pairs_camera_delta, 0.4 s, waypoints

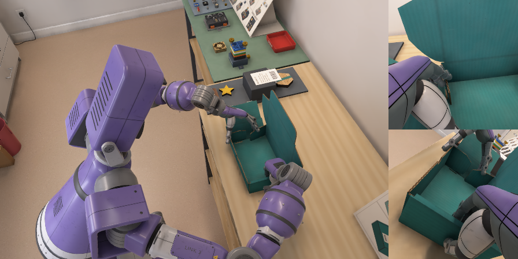R 270 182 1119, 10 62 78, -21 -75 63, 16, tips 15 34 122, 21 65 124, 4 66 123, -13 67 122. L 184 22 1225, 28 88 38, -91 37 -18, 96, tips 16 15 122, 22 -111 122, 3 -108 124, -12 -109 120. Base. Camera 1898, -10 -63 -77

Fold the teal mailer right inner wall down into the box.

R: position x=+2 y=+13 z=+3 rotation rx=-0.5 ry=-0.3 rz=+0.2 grip=-16 thumb thumb_x=+2 thumb_y=+21 thumb_z=-8 index index_x=+0 index_y=-13 index_z=-3 middle middle_x=+0 middle_y=-6 middle_z=-1 ring ring_x=+0 ring_y=-6 ring_z=-2 | L: position x=+1 y=+3 z=+3 rotation rx=-0.6 ry=-0.6 rz=+0.5 grip=-2 thumb thumb_x=+0 thumb_y=-2 thumb_z=+0 index index_x=-11 index_y=-3 index_z=-3 middle middle_x=+8 middle_y=+14 middle_z=+2 ring ring_x=+0 ring_y=+0 ring_z=+0 | base forward=+0 left=+0 turn_left=+0.0
